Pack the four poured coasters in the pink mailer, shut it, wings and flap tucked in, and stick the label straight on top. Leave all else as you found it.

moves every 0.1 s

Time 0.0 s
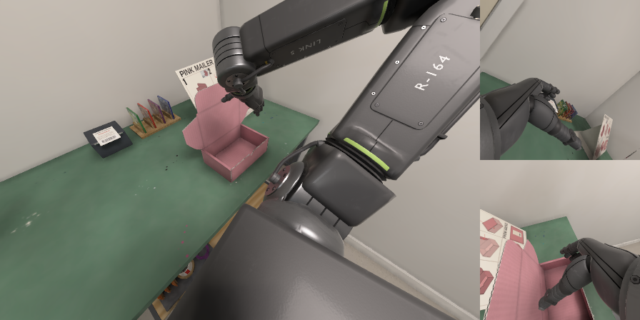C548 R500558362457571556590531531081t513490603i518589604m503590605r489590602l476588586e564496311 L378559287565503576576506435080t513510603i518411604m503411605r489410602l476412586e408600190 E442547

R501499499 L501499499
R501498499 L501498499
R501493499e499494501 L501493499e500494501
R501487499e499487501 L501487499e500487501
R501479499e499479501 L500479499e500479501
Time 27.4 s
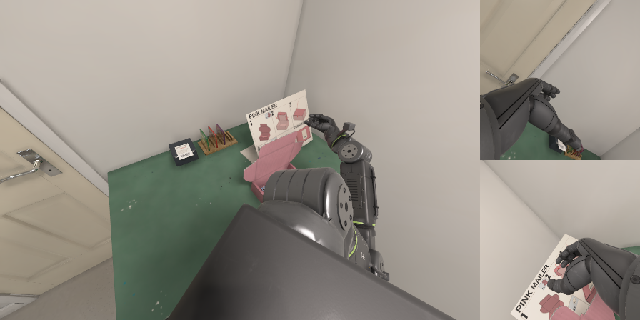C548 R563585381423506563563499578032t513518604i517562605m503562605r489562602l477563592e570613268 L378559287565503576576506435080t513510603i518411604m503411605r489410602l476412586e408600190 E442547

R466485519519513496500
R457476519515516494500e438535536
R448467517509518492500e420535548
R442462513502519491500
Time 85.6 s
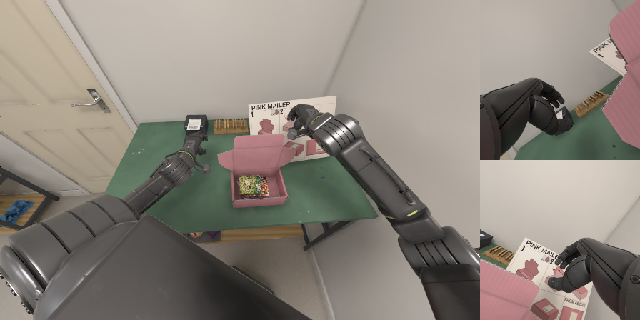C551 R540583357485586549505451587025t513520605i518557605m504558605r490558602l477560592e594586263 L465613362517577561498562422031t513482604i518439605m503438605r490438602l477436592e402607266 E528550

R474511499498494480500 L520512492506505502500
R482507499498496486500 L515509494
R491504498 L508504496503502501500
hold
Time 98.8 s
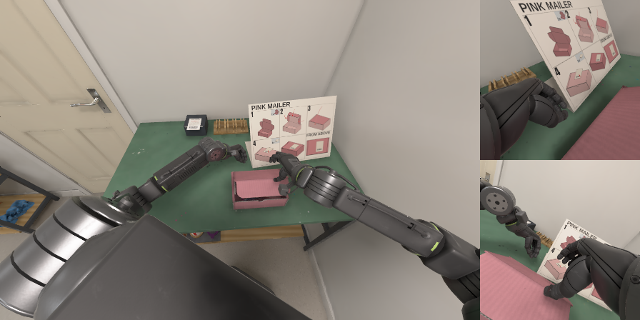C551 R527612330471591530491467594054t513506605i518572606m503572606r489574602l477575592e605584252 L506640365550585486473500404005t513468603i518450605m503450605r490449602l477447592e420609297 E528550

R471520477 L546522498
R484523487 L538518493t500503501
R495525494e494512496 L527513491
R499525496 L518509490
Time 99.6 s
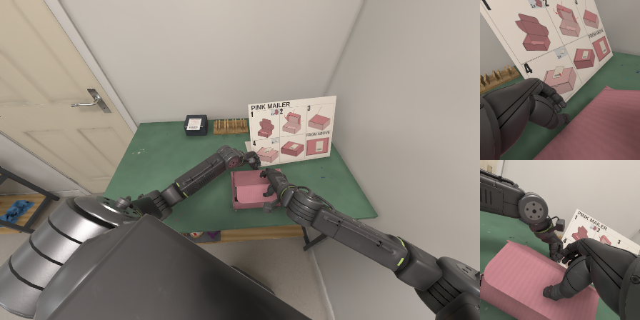C551 R521627326471591529493468594056t513504604i518572606m503572606r489574602l477575592e599595250 L519647363551585486473500404011t512473605i518449605m503449606r490449602l477447592e433616297 E528550

R500513506503501500500
R500510507504502501500t499503500
R500508508505501501500
R500507509506501501500t499505500
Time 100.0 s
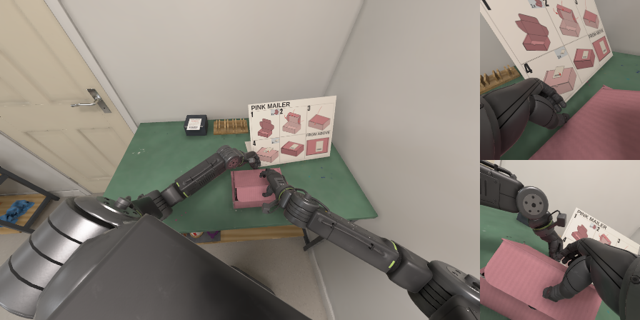C551 R521630329470590533495464593057t513503604i518572606m503572606r489574602l477575592e597598249 L519647363551585486473500404010t512472604i518449605m503449606r490449602l477447592e433616297 E528550

R499505510506501501500
R499504510505502501500t499506501
R500506505
R500509500502501500500t499508501 Lt501502500
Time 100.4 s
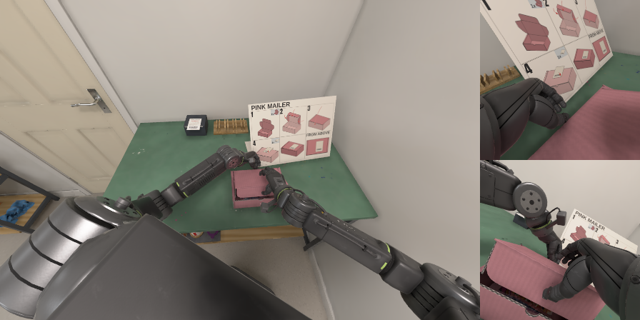C551 R521632331470588537496460592058t513502605i518572606m503572606r489574602l477575592e596600248 L519647363551585486473500404009t512471604i518449605m503449606r490449602l477447592e433616297 E528550

R500510497501500500500t499509500
R500510495499499500500t499509500
R500509495498499499500t499509500 Lt501503501
R500509495497499499500e502497502
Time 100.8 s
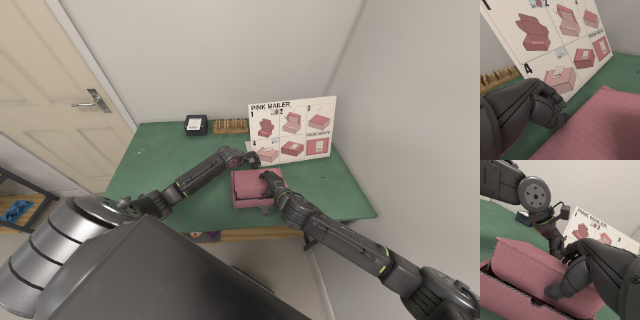C551 R521635330470588536495461592054t512506605i518572606m503572606r489574602l477575592e595602246 L519647363551585485473500404009t512471604i518449605m503449606r490449602l477447592e433616297 E528550

R500509496497499499500
R500509495496499499500 Lt501503501
R500506489
R501504482
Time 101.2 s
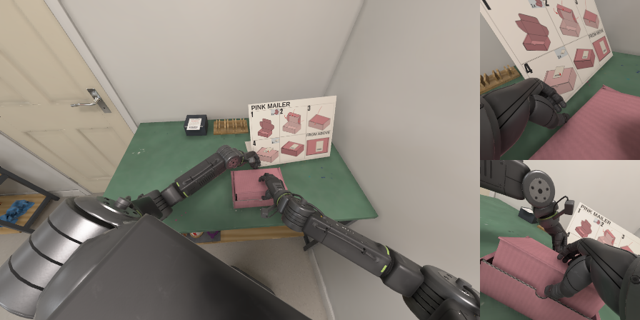C551 R521638328471590532494465593054t512508605i518572606m503576606r489576602l477575592e596601247 L519647363551585485472500404011t513472605i518449605m503449606r490449602l477447592e433616297 E528550

R501510481t500504500r500499500 Lt501503500
R500519483m500495499r500497500 Lt500501500
R500523489t501496500m500495499r500496500 Lt500499499
R500521494t501495500m500494499
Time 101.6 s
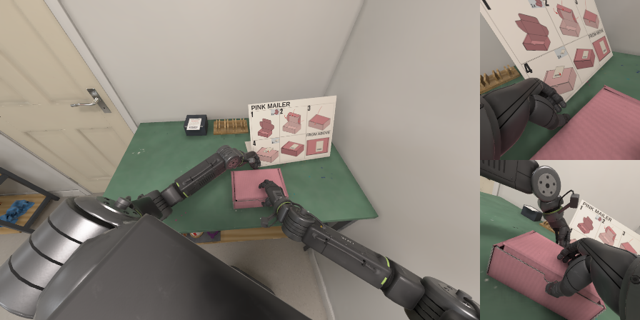C551 R521643323471590532494464593052t512509605i518572606m503575605r489575602l477575592e596604242 L519647362551585486473500404011t513473604i518449605m503449606r490449602l477447592e433616297 E528550

R500513497r500496500 Lt500499500
Rm500496500
hold
hold
R500496499t500502500i500498500m500496500r500496500l500498500 L488485503t500503500i500497500m500497500r500497500l500498500
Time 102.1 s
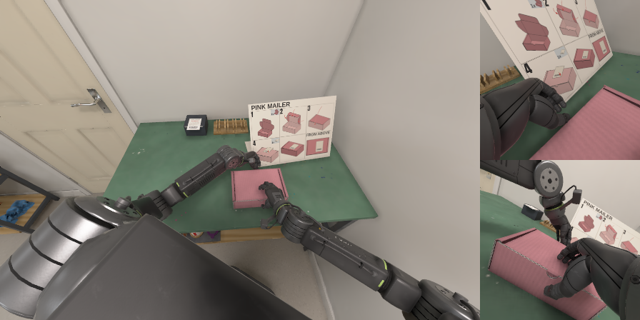C551 R521645323471590533494464593054t513506605i518572606m503573605r489574602l477575592e595605241 L519647363551585486473500404011t513472605i518449605m503449606r490449602l477447592e433616297 E528550

R500488499t500508500i500492500m500491501r500491500l500493500e505492506 L476473509502500500500t500508500i500492500m500492500r500491500l500492500e477486507
R500480499t500511500i500489500m500488501r500488500l500489500e507488508 L461472519508498500500t500511500i500489500m500489500r500490500l500491500e468483505
R500476500t500511500i500489500m500488500r500488500l500490500e508487508 L454481527513496499500r500492500l500492500
R501477501500499500500t500509500i500494500m500494500r500495500l500492500e508487508 L448492535518494500500
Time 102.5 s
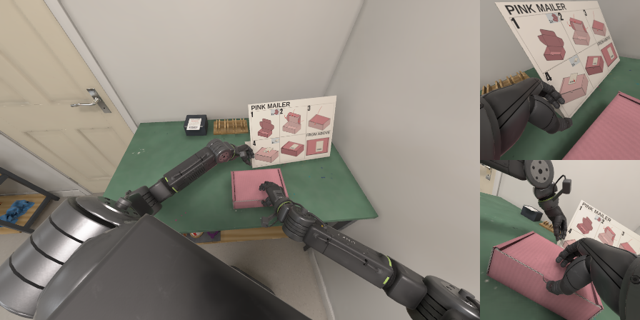C551 R521640323471590532494465593033t513516605i518562606m503561606r489562602l477564592e597602243 L509640368551586492474507404030t513482605i518439605m503439606r489439602l477438592e425611298 E528550

R503479504500497501500t500503500i500495500m500495500r500495500l500496500 L446499540521493500500
R505482507500495501500t500504500m500498500l500497500 L444503541522492502500
R507484509500494500500t501509498i500493499m500496499 L444505541522490503500
R508486512501492500500t500502500i500499500m500499500 L443505540521488504500
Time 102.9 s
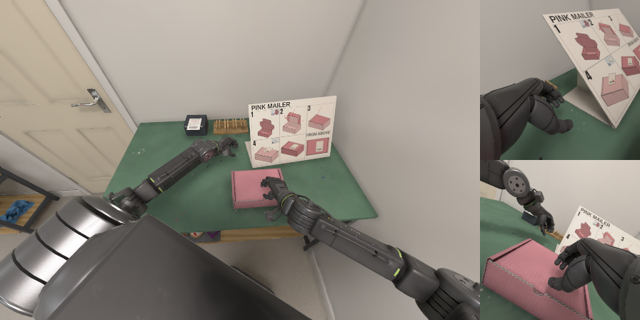C551 R522634325469590530490465593021t513523604i518556605m503556605r489557602l477559592e600597246 L491640383550585517482529406033t513484605i518437605m503437606r489437602l477436592e417609295 E528550

R510487514501491500500 L443505539521487505500
R511489515501490500500i500502500m500501500 L443505538521487506500
R511490514501491500500 L445506536520486507500
R507492510 L447505534520486507500
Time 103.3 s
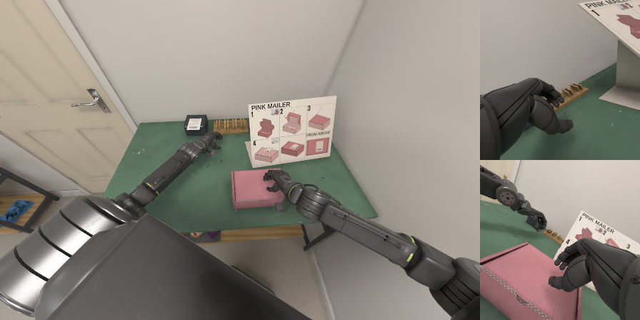C551 R526630330466590528480464591022t513522605i518556605m503556605r489557602l477559592e603590249 L472641397541580543493550414034t513484605i518437605m503437606r489437602l477436592e418611292 E528550

R504495505500497500500 L449505530519486508500
L451504526519486509500
L454503522518485510500
L457503518517484511500
